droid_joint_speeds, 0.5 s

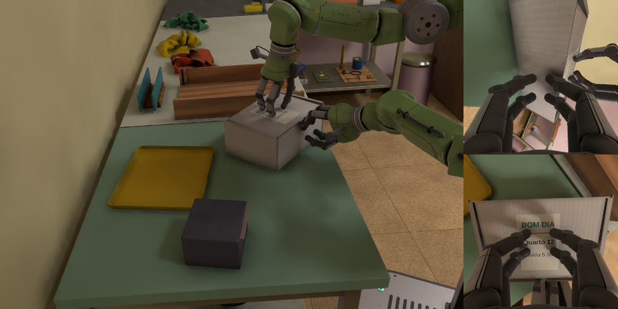R joints -23 -19 78 43 136 116 -93, 500 -47 117, 16 -4 -99, -24 -97 0, 28, tips 18 -22 147, 18 22 146, -18 24 147, -18 -26 147. L joints -54 -49 39 93 120 43 52, 387 -28 73, 80 -33 -49, 48 -12 87, 13, tips 18 14 146, 18 -15 146, -18 -15 147, -18 15 146. Torso joints 766. Base. Camera 151 911 615, 38 -75 -54, -91 -42 -5

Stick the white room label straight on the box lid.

[-0.12, -0.29, 0.11, 0.21, -0.04, 0.05, 0.08, 0.78, 0.000, 0.000, 0.000, 0.000, 0.000, 0.000, 0.000, -0.003, 0.000, 0.000, 0.007, -0.002, 0.00, 0.00, 0.00, 0.00, 0.00, 0.00, 0.00, 0.88, 0.000, 0.002, 0.000, 0.000, 0.000, 0.000, 0.000, 0.000, 0.000, 0.000, 0.000, 0.000, 0.000, 0.000, 0.000, 0.000]
